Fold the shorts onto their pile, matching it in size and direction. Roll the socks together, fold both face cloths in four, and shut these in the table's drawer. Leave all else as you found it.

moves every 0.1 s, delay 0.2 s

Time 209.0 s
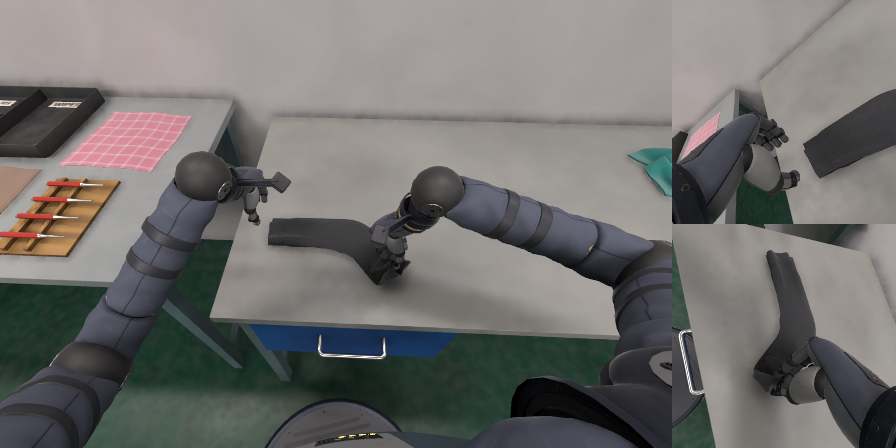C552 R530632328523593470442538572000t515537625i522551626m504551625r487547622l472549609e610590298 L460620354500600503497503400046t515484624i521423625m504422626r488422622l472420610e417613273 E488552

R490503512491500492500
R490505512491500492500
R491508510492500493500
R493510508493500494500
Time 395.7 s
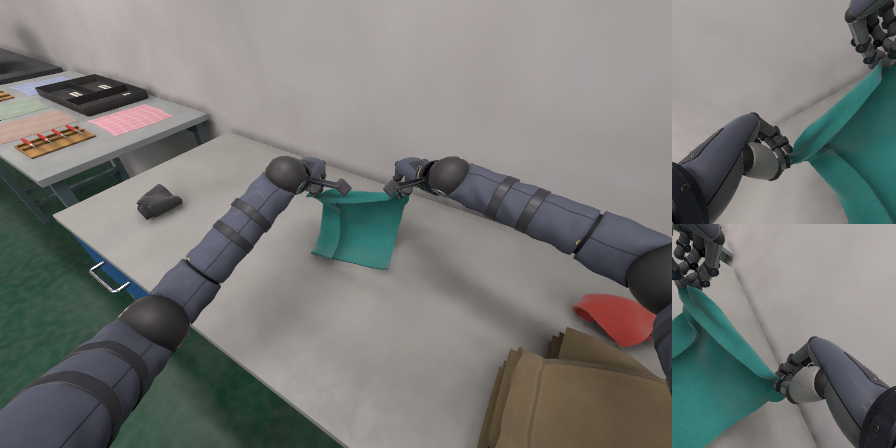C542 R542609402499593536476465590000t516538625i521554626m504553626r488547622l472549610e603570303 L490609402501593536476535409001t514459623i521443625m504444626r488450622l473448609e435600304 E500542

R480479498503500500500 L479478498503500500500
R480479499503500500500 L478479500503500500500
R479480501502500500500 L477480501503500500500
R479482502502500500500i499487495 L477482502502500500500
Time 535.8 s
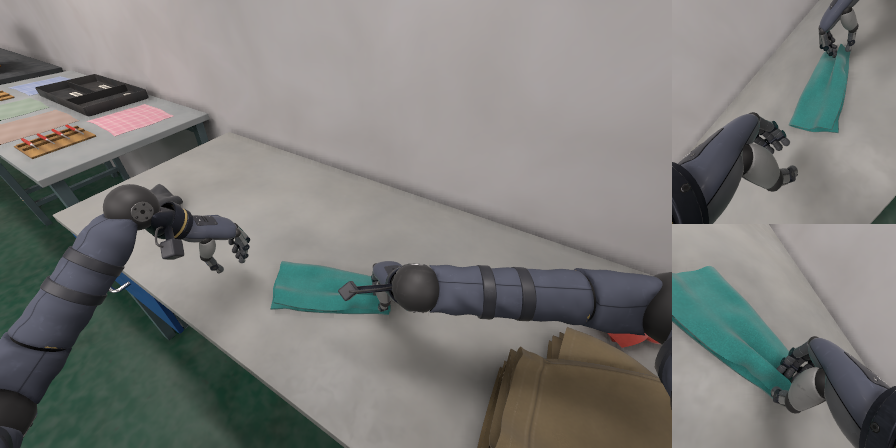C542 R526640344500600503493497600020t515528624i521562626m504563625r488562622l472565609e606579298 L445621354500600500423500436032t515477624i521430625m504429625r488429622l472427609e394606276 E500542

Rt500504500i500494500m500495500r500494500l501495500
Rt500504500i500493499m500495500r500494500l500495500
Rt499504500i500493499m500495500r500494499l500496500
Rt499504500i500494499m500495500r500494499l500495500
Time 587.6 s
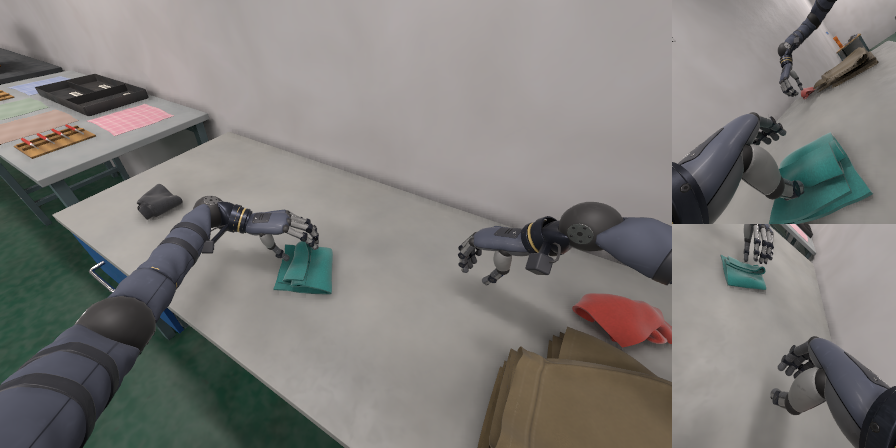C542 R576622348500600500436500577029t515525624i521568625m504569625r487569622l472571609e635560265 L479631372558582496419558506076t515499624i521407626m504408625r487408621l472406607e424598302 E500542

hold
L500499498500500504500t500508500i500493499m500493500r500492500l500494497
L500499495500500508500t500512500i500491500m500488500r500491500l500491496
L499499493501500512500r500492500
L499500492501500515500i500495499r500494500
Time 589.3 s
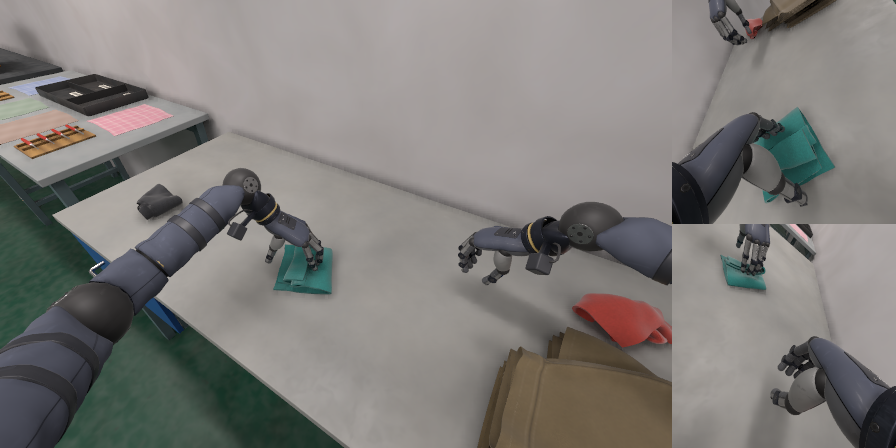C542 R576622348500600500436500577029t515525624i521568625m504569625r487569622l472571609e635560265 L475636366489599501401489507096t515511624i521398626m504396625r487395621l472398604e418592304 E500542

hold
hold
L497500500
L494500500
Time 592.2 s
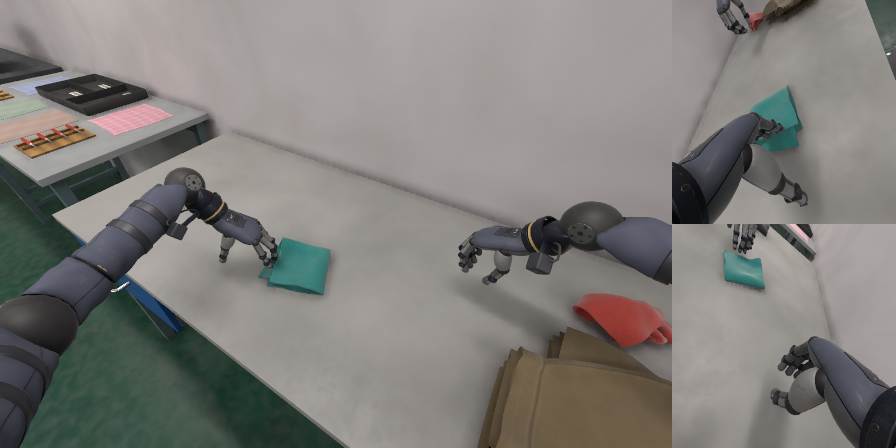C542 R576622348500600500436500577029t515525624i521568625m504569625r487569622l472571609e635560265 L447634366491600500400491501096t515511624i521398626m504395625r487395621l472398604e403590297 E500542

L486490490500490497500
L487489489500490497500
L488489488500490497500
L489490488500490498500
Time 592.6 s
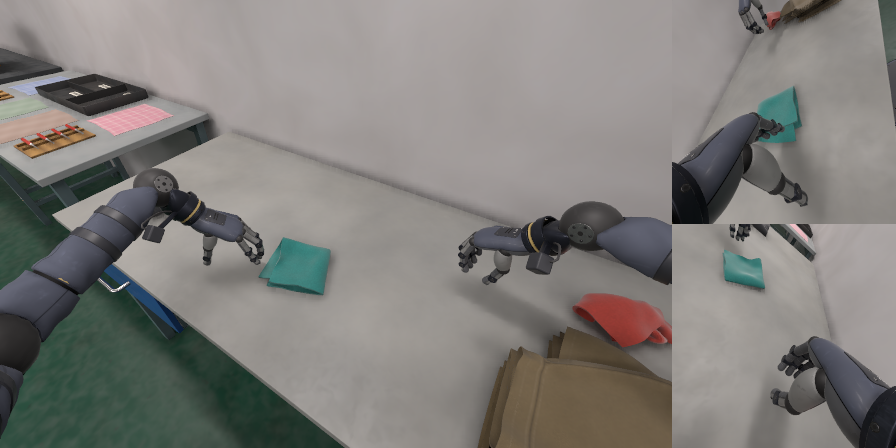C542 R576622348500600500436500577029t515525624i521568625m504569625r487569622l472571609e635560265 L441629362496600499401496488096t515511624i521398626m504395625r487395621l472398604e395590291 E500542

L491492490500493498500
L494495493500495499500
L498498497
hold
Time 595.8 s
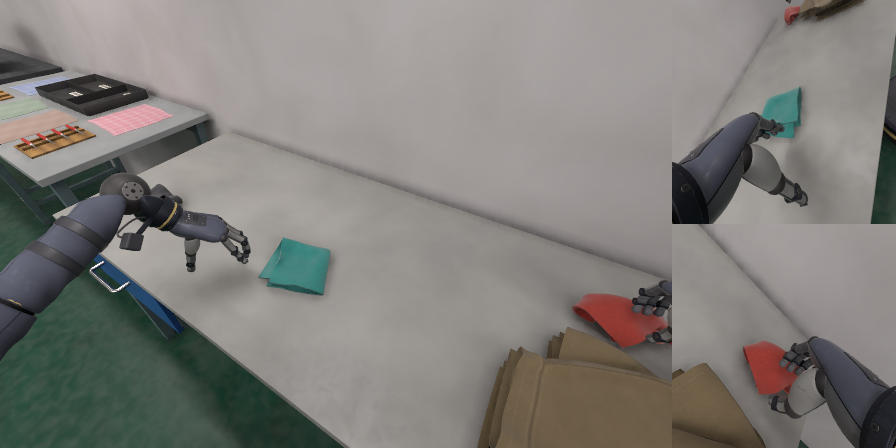C542 R647626321503600506536494593044t515517624i521576625m504577625r488577621l472579609e639554219 L436625357500600500404500474096t515511624i521398626m504395625r487395621l472398604e386590282 E500542

R501509497507511497500
R501507498505509497500
R500504500504506498500
R500502500502503499500
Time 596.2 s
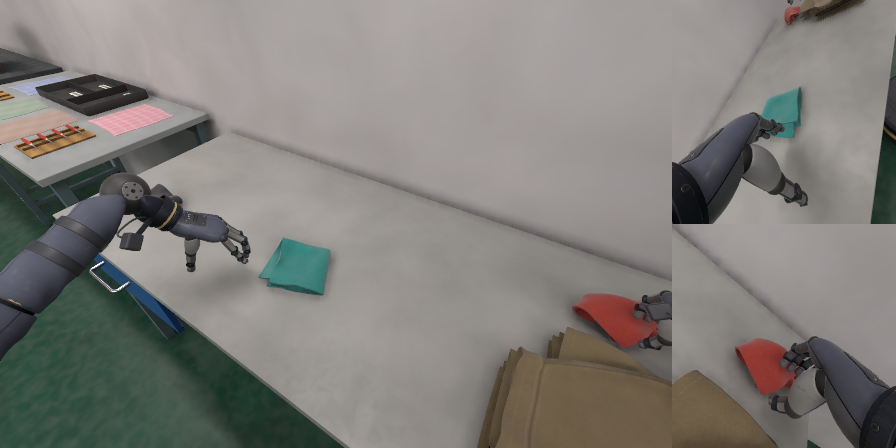C542 R648630320510598515549482585044t515517624i521576625m504577625r488577621l472579609e639555218 L436625357500600500404500474096t515511624i521398626m504395625r487395621l472398604e386590282 E500542

hold
hold
hold
R501503501t500503500i500499500r500498500l500498500
R501506501t500508499i500497500m500499500
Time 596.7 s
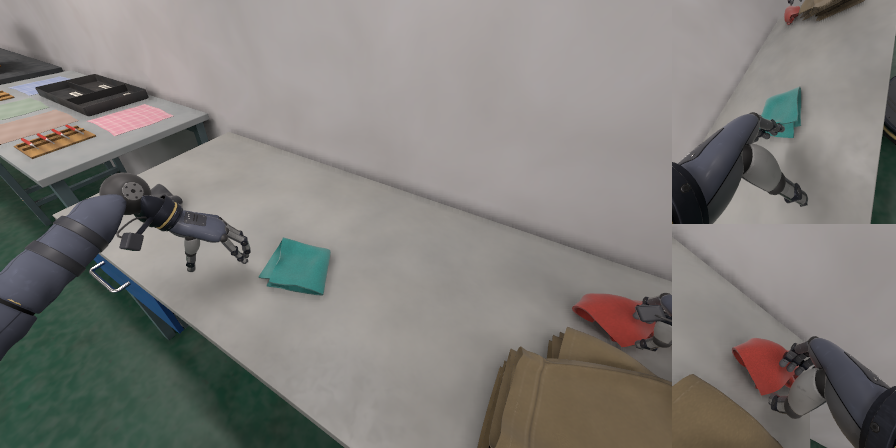C542 R648631320512598517553479582044t515517624i521576625m504577625r488577621l472579609e639556218 L436625357500600500404500474096t515511624i521398626m504395625r487395621l472398604e386590282 E500542

R501510502t500502500i500499500m501500500
R502512502t500505499i500497500m500498500
R502513502t500497500i500500501
R502513502
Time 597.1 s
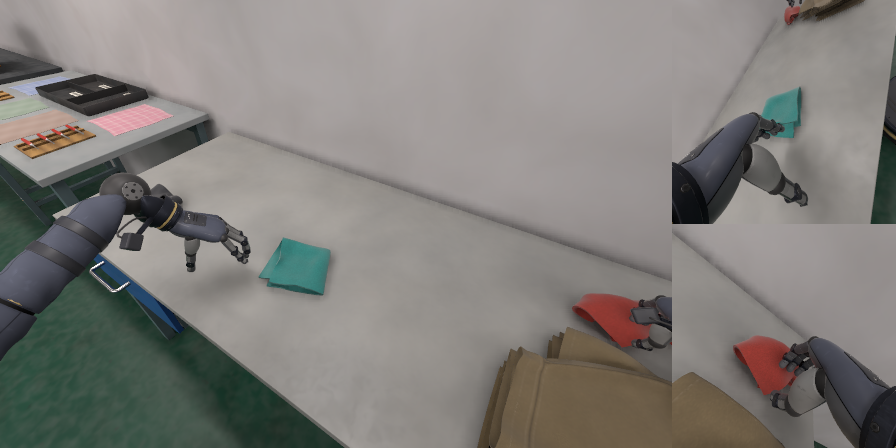C542 R648633321512598517553479583038t515522624i521574625m504576625r488575621l472577609e639557220 L436625357500600500404500474096t515511624i521398626m504395625r487395621l472398604e386590282 E500542

R502513503i500501500
R502513503t500498501
R501511502
R502507501
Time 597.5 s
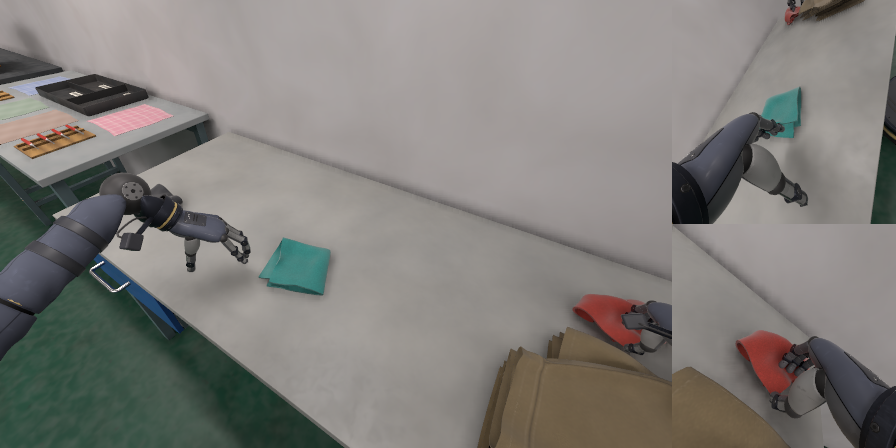C542 R649640322512598517553479583040t515520624i521574626m504575625r488575621l472577609e640557224 L436625357500600500404500474096t515511624i521398626m504395625r487395621l472398604e386590282 E500542

R501504500
R500503500500500501500m501500501
hold
R501503500
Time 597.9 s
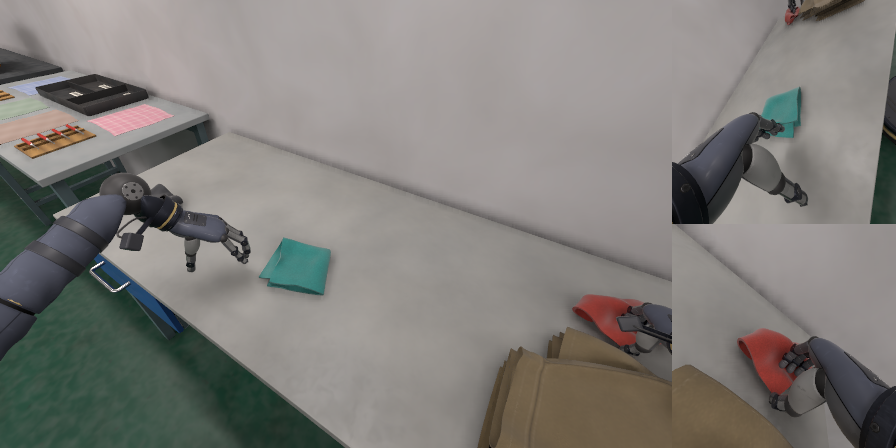C542 R650642323512598518552479582040t515519625i521574625m504574625r488575621l472577609e640557226 L437625357500600500404500474096t515511624i521398626m504395625r487395621l472398604e387590282 E500542

Rt500505499i500497500m500496500r500496500l500496500
R501503501t500506500i500496500m500495500l500495500
R502502502i500496500m500495500r500495500l500495500
R502502503t500504500i500496500m500495500r500496500l500495500
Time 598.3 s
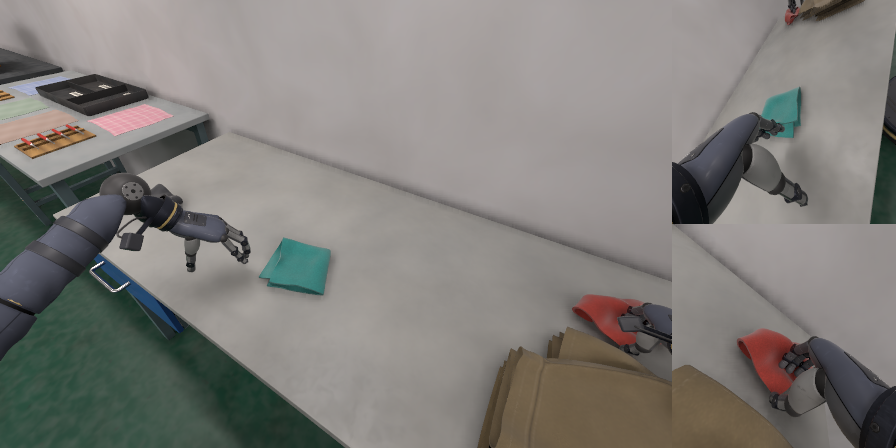C542 R650642323511598518553478582036t515521624i521573625m504572625r488573621l472575609e640557226 L437625357500600500404500474096t515511624i521398626m504395625r487395621l472398604e387590282 E500542

R502502503t500504500i500496500m500495500r500496500l500495500
R502502503t500505500i500496500m500495500r500496500l500495500
R502502503i500497500m500495500r500496500l500495500
R503502503t500505500i500497500m500495500r500496500l501495500
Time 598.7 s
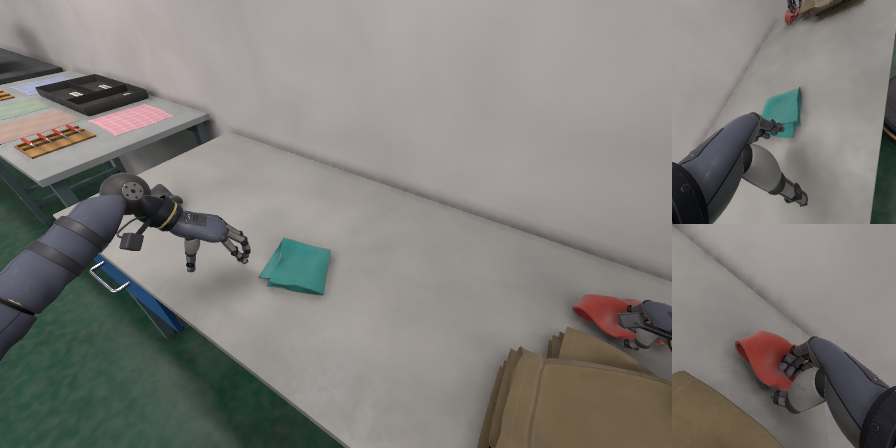C542 R651642324511598518553478582027t515526624i521568625m504567625r488568621l472569609e640557227 L437625357500600500404500474096t515511624i521398626m504395625r487395621l472398604e386590282 E500542

R502502503t500505500i500497501m500495501r500496500l501494500
R502502502t500506500i500497501m500495500r500496500l500495500
R502502502t500506500i500496501m500495500r500496500l500495500
Rt500508499i500495500m500494499r500496500l500495500
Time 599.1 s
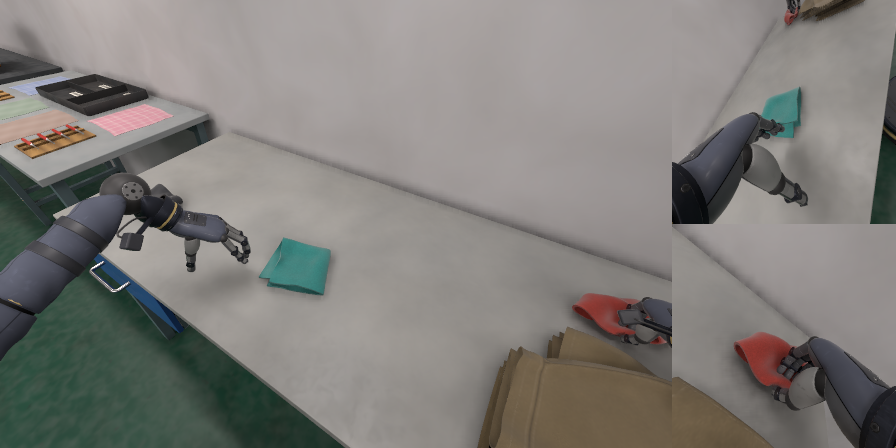C542 R652641326511598518552479582017t515530625i521562625m504561626r488562621l473561609e641558228 L437625357500600500404500474096t515511624i521398626m504395625r487395621l472398604e386590282 E500542

Rt500504499i500494500m500494500r500496500l500495500
Ri500493499m500493499r500496500l500495500
Ri500492499m500498499r500496500l500495500
Rt500510498i500495499m500497498r500493500l500498500
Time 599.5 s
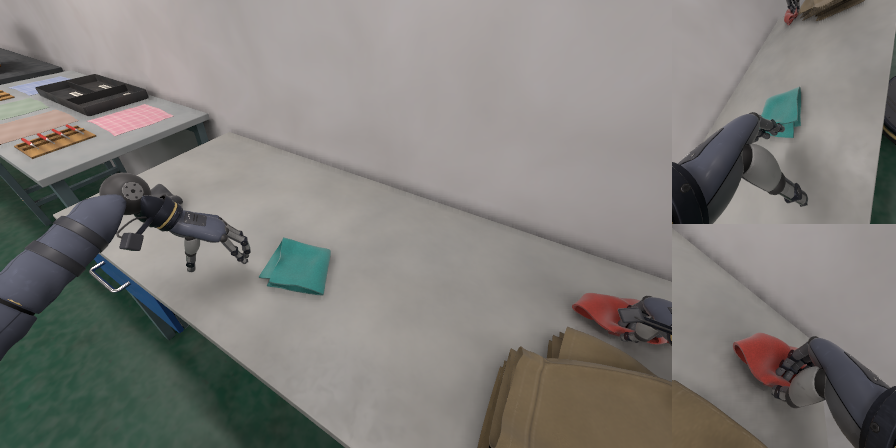C542 R652641326511598518553479582014t515530626i521559626m504558627r488557621l472555609e641558229 L437625357500600500404500474096t515511624i521398626m504395625r487395621l472398604e386590282 E500542

Rt501515496i499494497m500496497
Rt501518496i499493497m500494498
Rt501516496
Rt501515495i500492497l500499500
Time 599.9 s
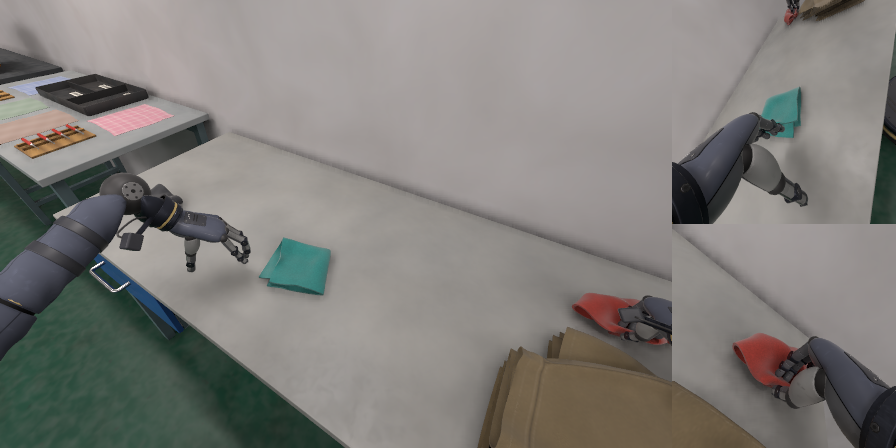C542 R652641326511598518553479582012t515531625i521557626m504558626r488551622l472552609e641558229 L437625357500600500404500474096t515511624i521398626m504395625r487395621l472398604e386590282 E500542

R501500499498501501500t501518494i500491497m501493497
R501495500497501501500i500490497r500498500
R501490501495500502500
R502485502494500503500
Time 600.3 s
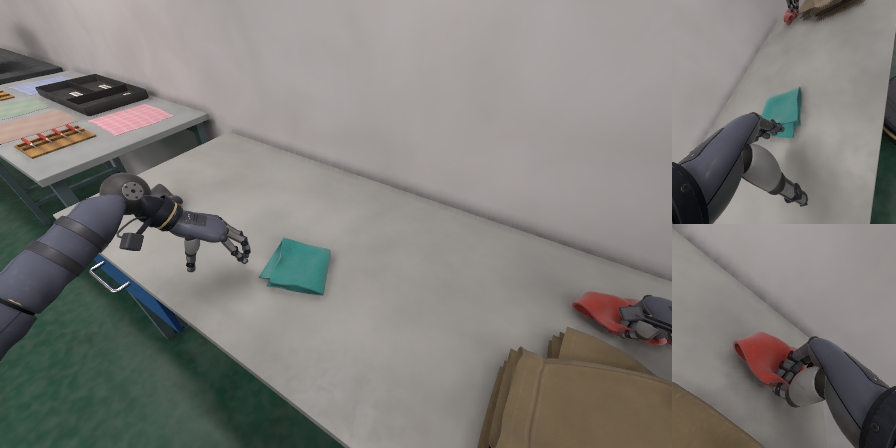C542 R652641326511598518553479582007t516534625i521556626m504557626r488551622l472552609e641557229 L437625357500600500404500474096t515511624i521398626m504395625r487395621l472398604e386590282 E500542

R502482504494499504500t501517494
R501481507494496504500
R500483509493495504500
R499484510494496504500
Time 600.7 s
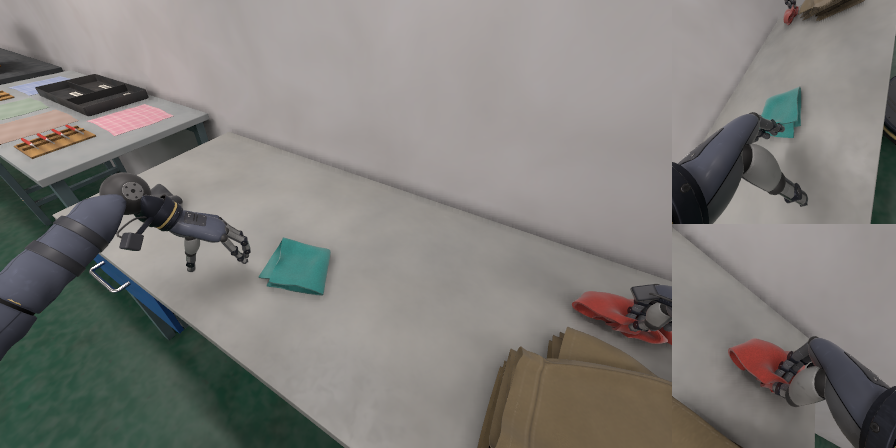C542 R652634327506599509553490584005t516535625i522556626m504556626r488549622l472551609e640557228 L436625357500600500404500474096t515511624i521398626m504395625r487395621l472398604e386590282 E500542

R499488509495497503500
R499492507496497502500
R499496504
hold
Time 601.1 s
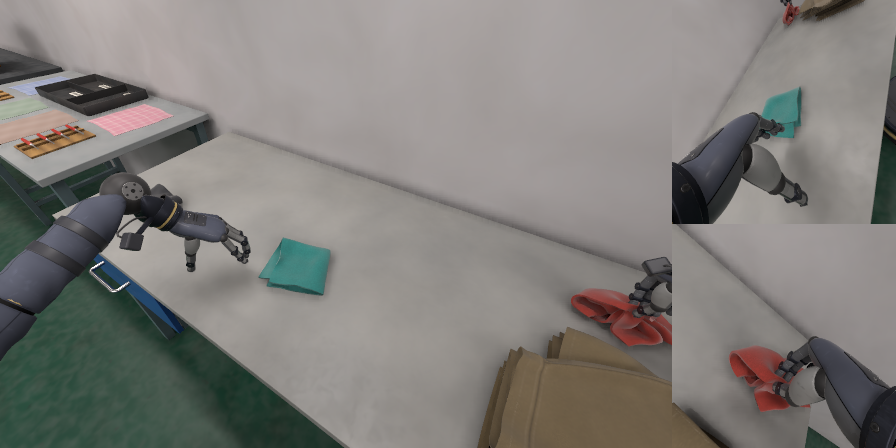C542 R652628331501600501548499588005t516536625i522556626m504556626r488549622l472551609e641556231 L436625357500600500404500474096t515511624i521398626m504395625r487395621l472398604e386590282 E500542

hold
hold
R502490502500499500500
R503479505500498500500
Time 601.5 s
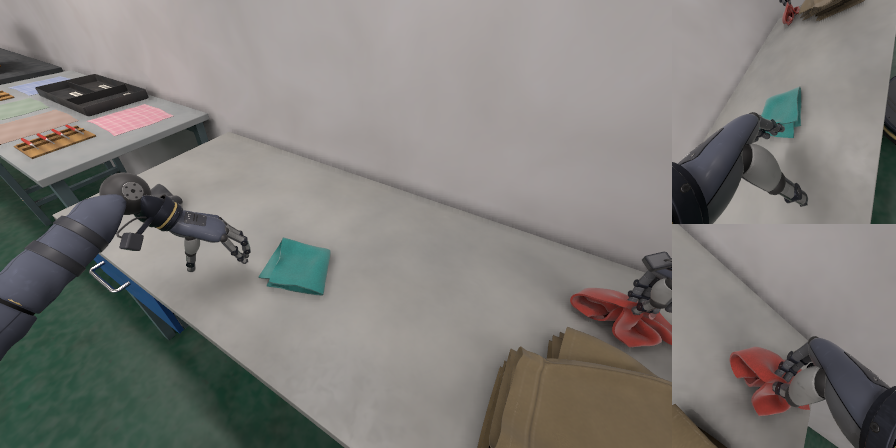C542 R652627332500600499547501588005t516536625i522556626m504556626r488549622l472551609e641557233 L436625357500600500404500474096t515511624i521398626m504395625r487395621l472398604e386590282 E500542

R504467507501497500500
R504459509501496500500
R502455508500495500500
R499455507500494500500
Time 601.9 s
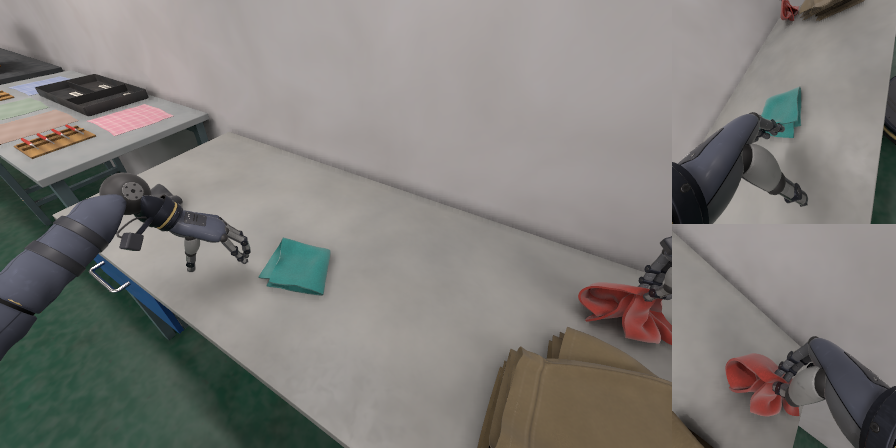C542 R653616334500600500544500590005t516536625i522556626m504556626r488549622l472551609e641556232 L436625357500600500404500474096t515511624i521398626m504395625r487395621l472398604e386590282 E500542

R493456507500494500500
R485458508500493500500
R479461510500493500500
R474464512500493500500
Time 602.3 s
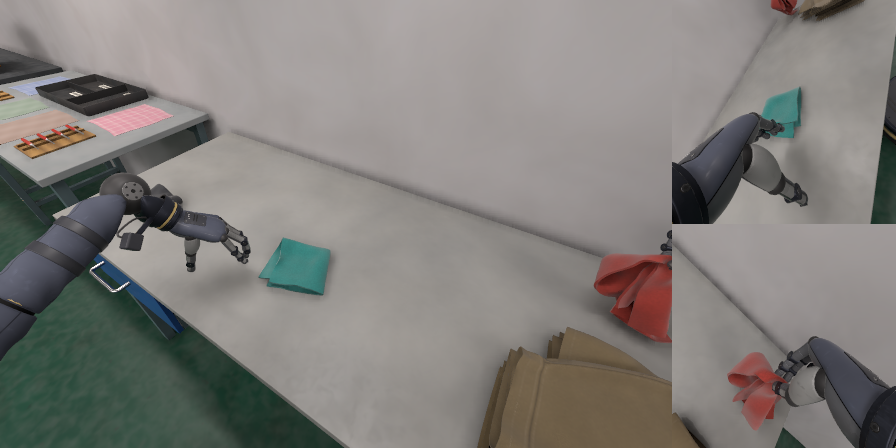C542 R651596337500600500535500594005t517536625i522556626m504555626r488549622l472551609e641556234 L436625357500600500404499474096t515511624i521398626m504395625r487395621l472398604e386590282 E500542

R469470514500492500500
R465476516500492500500
R462482518499493500500
R460487519499494500500e496491524 Le500500500
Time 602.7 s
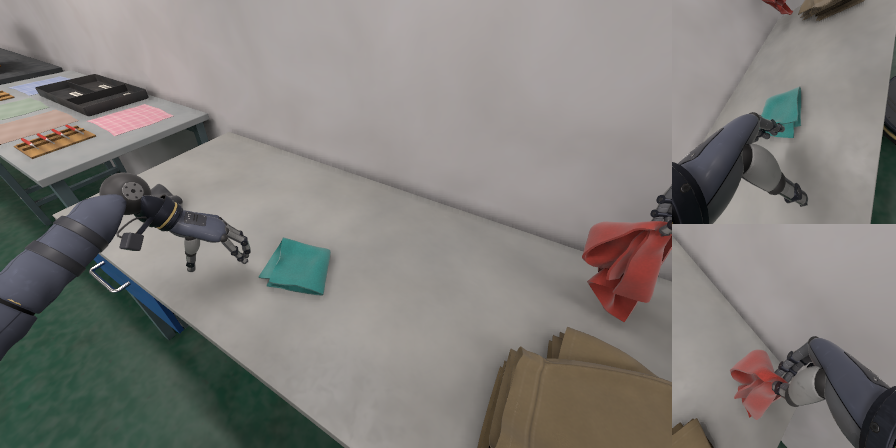C542 R639582343500600501524499597005t517536625i522556626m504555626r488549622l472551609e640554241 L436625357500600500404500474096t515511624i521398626m504395625r487395621l472398604e386590282 E500542

R459490519500494500500
R459491518501494500500
R458495518500495500500
R458495518500495500500
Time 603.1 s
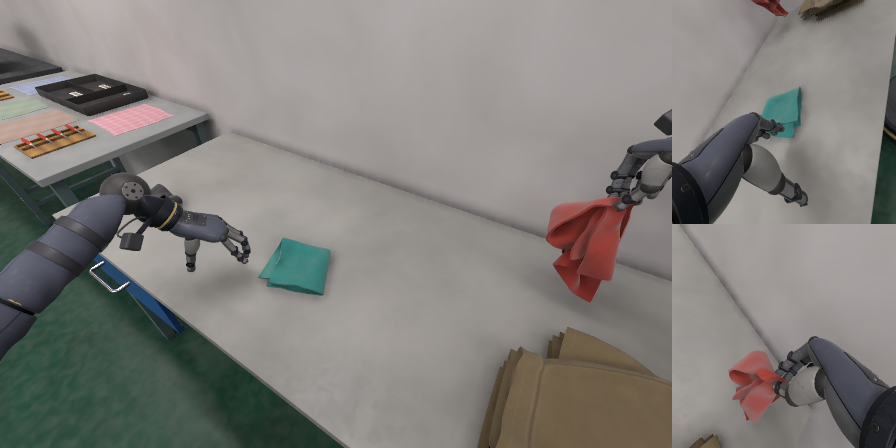C542 R621576351500600500515500599004t518536624i522556626m504555626r488549622l472551609e639551252 L436625357500600500404499474096t515511624i521398626m504395625r487395621l472398604e386589282 E500542

R458496518500495501500
R457496517500495501500
R457497516500495500500e488491526
R457499515501495500500
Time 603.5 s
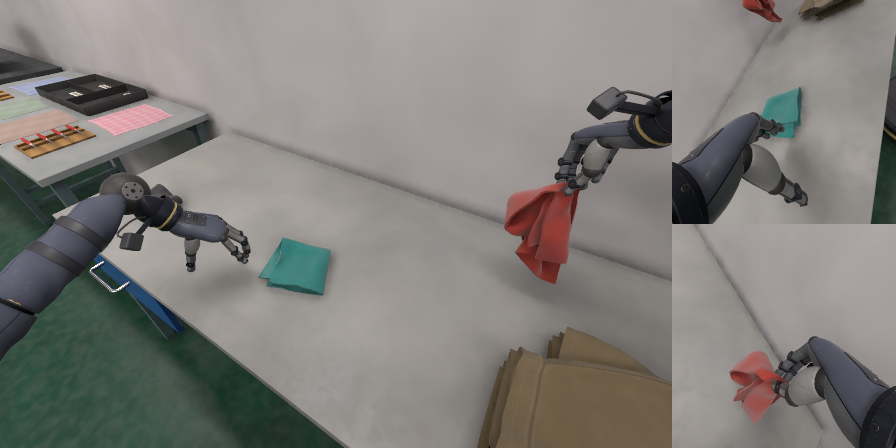C542 R602574359500600500507500600004t518536624i522556626m504555626r488549622l472551609e635548264 L436625357500600500404499474096t515511624i521398626m504395625r487395621l472398604e386589282 E500542

R456499513501495500500
R455500512500496500500
R455500510500497500500
R455501508500497500500e482493524 L500500500500500499500
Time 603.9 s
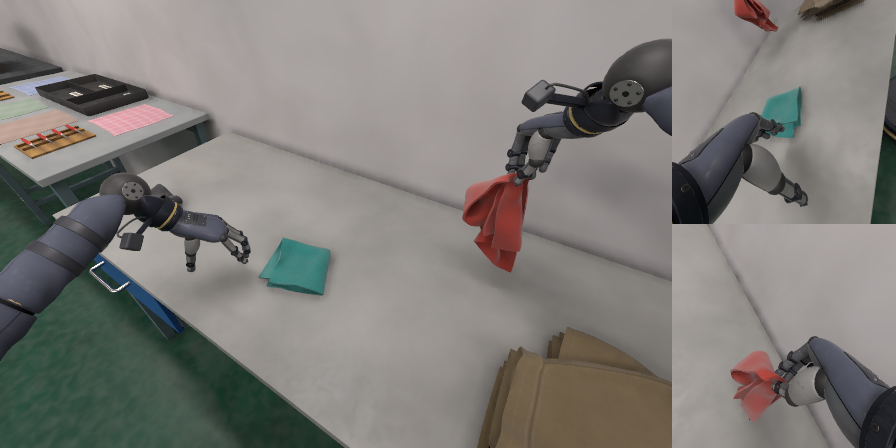C542 R583574366500600500499500600004t518537624i522556626m504555626r488549622l472551609e629545276 L436625357500600500404499474096t515511624i521398626m504395625r487395621l472398604e386590282 E500542

R455502505500497500500e481493523
R455502504500497501500e480494522
R454503503500497501500e479496522
R456503502501497500500e478495521
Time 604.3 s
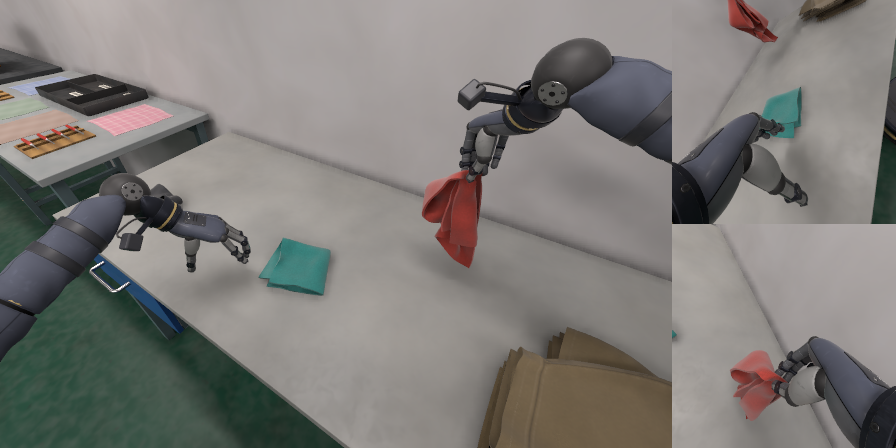C542 R565574369500600500496500600004t518537624i522556626m504555626r488549622l472551609e621543287 L437625357500600500404500474096t515511624i521398626m504395625r487395621l472398604e386590281 E500542

R465504501
R477502500500499500500
R489501499
hold
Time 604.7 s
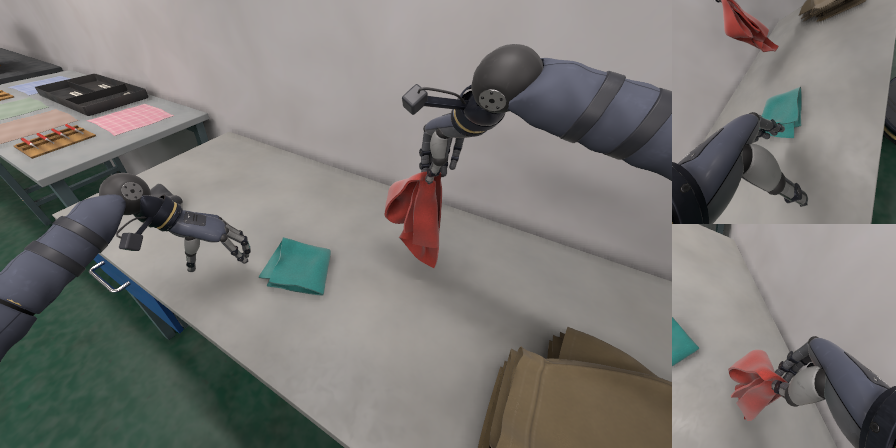C542 R545576370500600500492500600004t518537624i522556626m504555626r488549622l472551609e612540296 L437625357500600500404500474096t515511624i521398626m504395625r487395621l472398604e386590281 E500542

hold
hold
hold
hold
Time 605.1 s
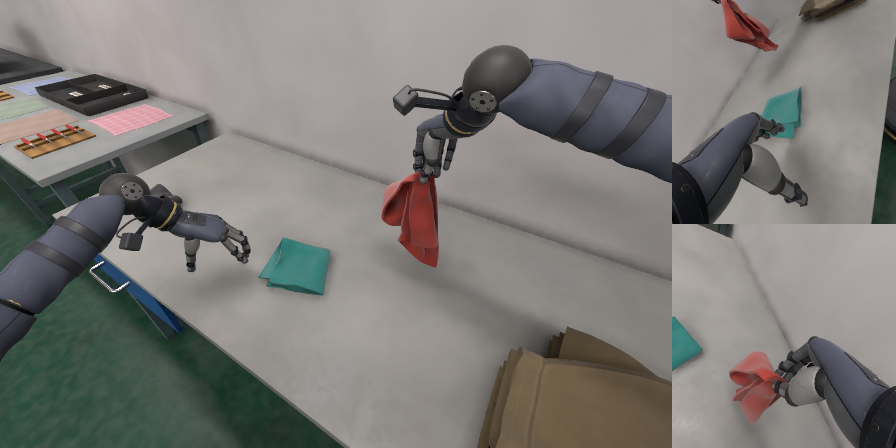C542 R544576370500600500492500600004t518537624i522556626m504555626r488549622l472551609e610540297 L437625357500600500404500474096t515511624i521398626m504395625r487395621l472398604e386590281 E500542

hold
hold
hold
hold
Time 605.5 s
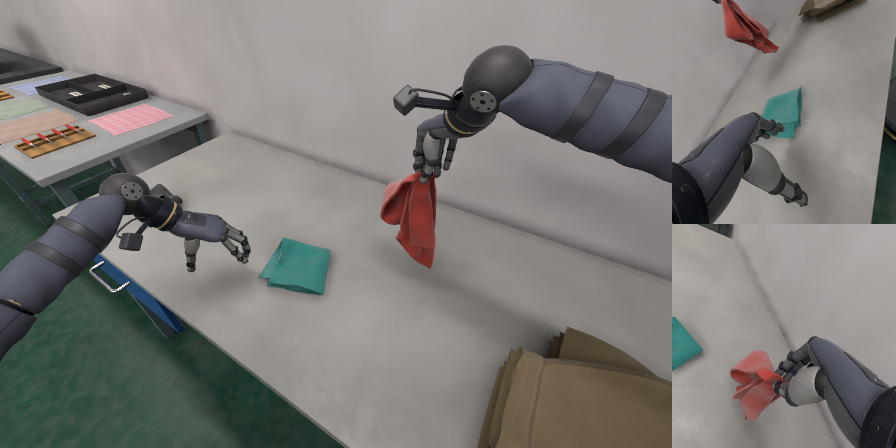C542 R544576370500600500492500600004t518537624i522556626m504555626r488549622l472551609e610540297 L437625357500600500404500474096t515511624i521398626m504395625r487395621l472398604e386590281 E500542

R497500501500496500500 L502500501500499500500t500494501i500501500m500504500r500504500l500503502
R494500501500492500500 L506500503500498500500t500485501i500509500m500512500r500512500l500510505
R491500501500488500500 L509500505500497500500m500513500r500512500
R489500502500485500500 L511499506500496500500t500489500i500507499m500512501r500512500l500509503
